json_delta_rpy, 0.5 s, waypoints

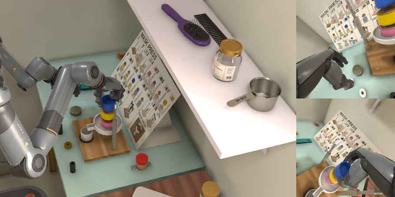R 477 -28 190, 0 0 -100, 94 34 0, 51, tips 17 13 124, 27 81 125, 6 81 125, -14 43 56. L 358 142 82, 0 0 -100, -91 -42 0, 55, tips 17 -11 124, 27 -82 125, 6 -82 125, -13 -40 66. Base. Camera 139 -1202 1350, 29 67 -68, 94 -32 8

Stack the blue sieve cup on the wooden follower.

{"right": {"position": {"x": -0.1, "y": 0.1, "z": -2.8}, "grip": 0.38, "thumb": {"thumb_x": 0.0, "thumb_y": 3.0, "thumb_z": 0.0}, "index": {"index_x": 0.0, "index_y": -2.0, "index_z": 0.0}, "middle": {"middle_x": 0.0, "middle_y": -2.0, "middle_z": 0.0}, "ring": {"ring_x": 0.2, "ring_y": 0.1, "ring_z": 0.0}}, "left": {"position": {"x": 2.0, "y": -0.9, "z": 7.0}, "thumb": {"thumb_x": 0.2, "thumb_y": -0.3, "thumb_z": 0.0}, "index": {"index_x": 0.3, "index_y": -0.6, "index_z": 0.0}, "middle": {"middle_x": 0.0, "middle_y": -0.2, "middle_z": 0.0}, "ring": {"ring_x": -0.1, "ring_y": 0.0, "ring_z": 0.1}}}
